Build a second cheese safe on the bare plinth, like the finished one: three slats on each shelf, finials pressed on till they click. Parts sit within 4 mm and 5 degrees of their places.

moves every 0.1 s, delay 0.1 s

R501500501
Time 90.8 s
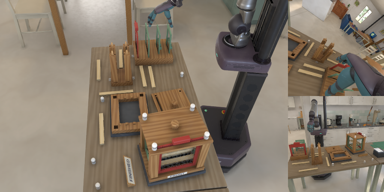C546 R521687566500600500401500513096t515488623i521606624m504606625r487607622l472604602e629598562

B502505506
B506517520
B512532537
R499500495 B516543550
B517548556
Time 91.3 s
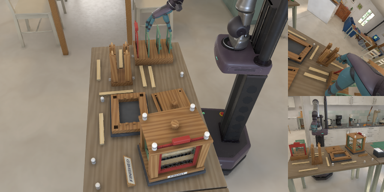C546 R515687543500600500400500503096t515488623i521606624m504606625r487607622l472604602e623598550

B516546553
B513536542
B507520525
hold
hold
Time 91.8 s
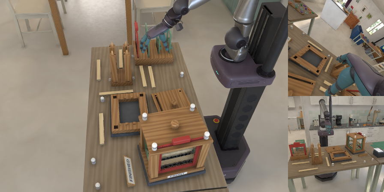C546 R511687511500600501400500490096t515488623i521606624m504606625r487607622l472604602e617598532

hold
hold
hold
hold
hold
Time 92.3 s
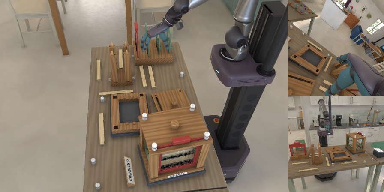C546 R511687512500600500400500491096t515488623i521606624m504606625r487607622l472604602e617598533

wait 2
Rr500499500
Ri501500500m501500500r500482501l500495503
Ri502500500r501452490l503467506
Ri502500500m502500500r502438461l507440489
Rr502456449l507443460
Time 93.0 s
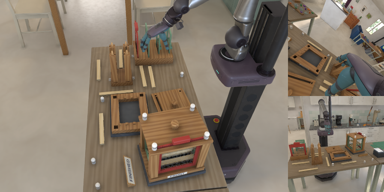C546 R511687512500600500400500491096t515488623i522605624m505606625r488571618l474583609e617598533

Rr501482461l502470455
Rr501498481l500494469
Rl501501489
R501498501t500504501i501494501m500495500r500500495l501501496
R500491501t500512501i501485501m500488500
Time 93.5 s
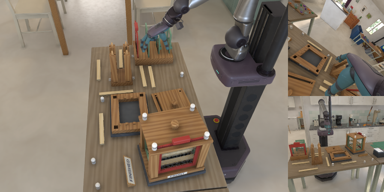C546 R511687512500600500400500491096t515488623i523605624m506606625r490540568l478539561e617598533

R499481501500501500500i500486501m500488500
R493477502500507500500t500513500i500489500m500488500
R485479503500513500500t500512500i500489500m500488500
R478489504500519500500t500513500i500489500m500488500
R473499505500522500500t500513500i500489500m500488500
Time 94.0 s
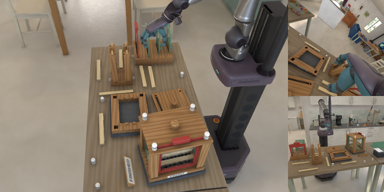C546 R508680513500600500400500500064t515507624i524584626m506587625r490540566l479539560e616598533

R472507505500523500500t500512500i500488500m500488500
R472511505500523501500t500510500i500495500m500489500
R473513505500523501500t500503500i500495500m500495500
R473514505500523501500t500502500m500496500
R473513506500523500500t500499500i500498500m500499500
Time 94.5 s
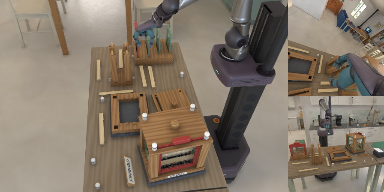C546 R496683515500600500406500534037t515520624i524572626m506572625r490540566l479539560e601599529

R473513506500523500500t500507499i499496499m500495499r500500499l500500499
R473513506500523500500t500503500i500499500m500499500r501500500
R474513505500523501500t500507499i500496499m500497499r500500499
R474513505500523501500t500499500i500501500m500502500r500500501l501500500
R474513505500523500500
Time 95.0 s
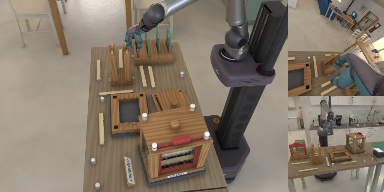C546 R484690517500600500424500565027t515526624i524568625m506568625r490540566l478539559e584604522

R473513505501523500500
R473514505500523500500
R473514506500523500500
R473513505500523501500
R473514506500523501500
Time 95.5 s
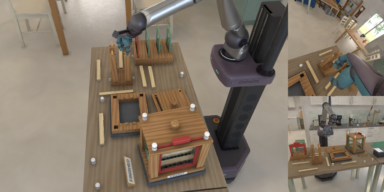C546 R471696519500600500451500587032t515524624i523570625m506570625r490540566l479539559e567615515

R474516505500523500500
R474522506500523500500
R475531506500522500500
R481544504500516500500
R489556503500509500500
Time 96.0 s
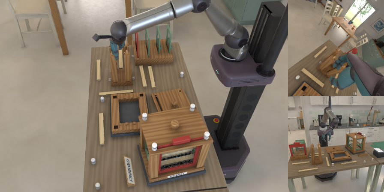C546 R459706521500600500483500599032t515524624i523570625m506570625r490540566l479539559e549632510

R496563502
R500565502500501501500
R502566501e483529496
R502566501
R501564501
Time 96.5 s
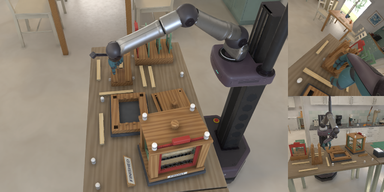C546 R457734521500600500489500599032t515524624i523570625m506570625r490540566l479539559e542645507

R501559502
R501548501
R502537501
R501523501
R501514501
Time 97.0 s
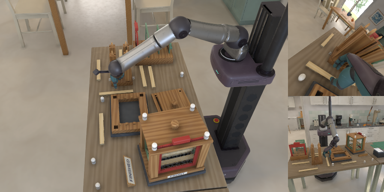C546 R457756521500600500489500599032t515524624i523570625m506571625r490540566l479539559e537657506

R501507501
R501504501
hold
hold
hold
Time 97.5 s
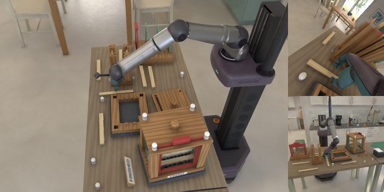C546 R457759521500600500488500599032t515524624i523570625m506571625r490540566l479539559e537659505

hold
hold
R502498502
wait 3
R500509502
R500518502500501500500
R500525502
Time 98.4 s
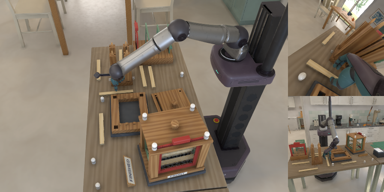C546 R457760521500600500488500599032t515524624i523570625m506571625r490540566l479539559e536660505

R500525501
R500519501
R501513501
R501507501
hold
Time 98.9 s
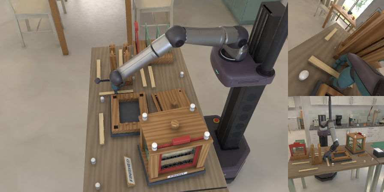C546 R457770522500600500489500599032t515524624i523570625m506571625r490540566l479539559e535667505

R501501501
hold
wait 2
Rt500504500i500496500m500496500
hold
Ri500496500m500496500
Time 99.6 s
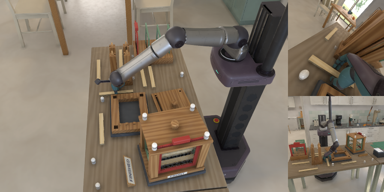C546 R457770522500600500489500599026t515526624i523567625m506568625r490540566l479539559e534667505

Rt500503500i500496500m500496500
Ri500496500m500496500
Rt500503500i500496500m500496500
Rt500498500i500495500m500496500
Rt499500500i500499500m501500500
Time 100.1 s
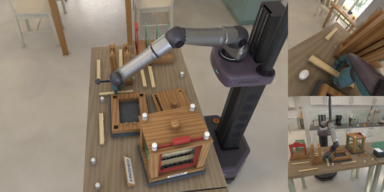C546 R457770522500600500489500599020t515528624i523562626m506563625r490540566l479539559e534667505

Rt501514496i499495498m500495498r500501498l500500499
Rt503529490i498490496m499490495r500500497l500500497
Rt504535485i498484494m499484492
Ri498483493r500500497
R501494501i498482493m499483492r500500497l501501498
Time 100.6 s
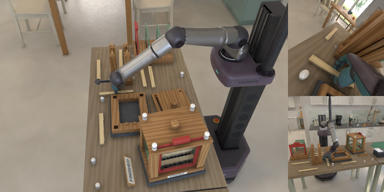C546 R457770522500600500489500599016t515531623i524562625m507562625r490540563l479540557e534667505

R501484501r500500497l501501498
R503470498500497499500r500500497l500501498
R506457493500492499500e511462502
R511455488500486498500r500501497l500500498
R514461483499481498500
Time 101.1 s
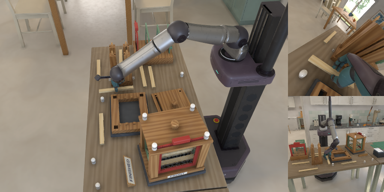C546 R459758519501600500481500598016t515531624i524562625m505562625r490540559l479541554e538655505

R517472481499478497500r500501498l500501498
R517481479499476497500
R518487479500476497500r500501499l500501498
R517491479499476497500
R517493480499477498500
